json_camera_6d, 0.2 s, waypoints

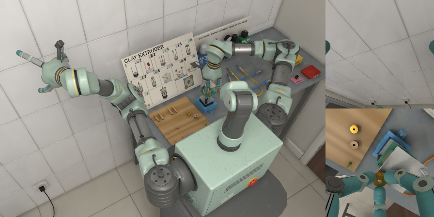R 225 -101 1441, -2 62 78, 81 -45 37, 16, tips 0 -16 146, 14 8 146, -14 8 146. L -403 -140 992, -70 -28 66, 68 -56 48, 142, tips 0 82 147, 71 -41 147, -71 -41 147. Base. Camera 1236, 1 -62 -78
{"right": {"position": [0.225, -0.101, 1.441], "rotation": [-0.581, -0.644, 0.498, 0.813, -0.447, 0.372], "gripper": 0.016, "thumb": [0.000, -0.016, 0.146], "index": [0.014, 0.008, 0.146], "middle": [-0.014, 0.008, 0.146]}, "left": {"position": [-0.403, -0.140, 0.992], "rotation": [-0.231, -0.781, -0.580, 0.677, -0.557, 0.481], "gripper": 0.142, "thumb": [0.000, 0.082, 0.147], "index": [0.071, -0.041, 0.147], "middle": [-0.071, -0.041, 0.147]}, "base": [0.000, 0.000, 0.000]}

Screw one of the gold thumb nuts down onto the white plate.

{"right": {"position": [0.225, -0.100, 1.441], "rotation": [0.016, -0.784, 0.621, 1.000, 0.022, 0.001], "gripper": 0.001, "thumb": [0.000, -0.011, 0.144], "index": [0.007, 0.005, 0.143], "middle": [-0.009, 0.004, 0.144]}, "left": {"position": [-0.403, -0.140, 0.992], "rotation": [-0.232, -0.781, -0.580, 0.677, -0.557, 0.480], "gripper": 0.142, "thumb": [0.000, 0.082, 0.147], "index": [0.071, -0.041, 0.147], "middle": [-0.071, -0.041, 0.147]}, "base": [0.000, 0.000, 0.000]}
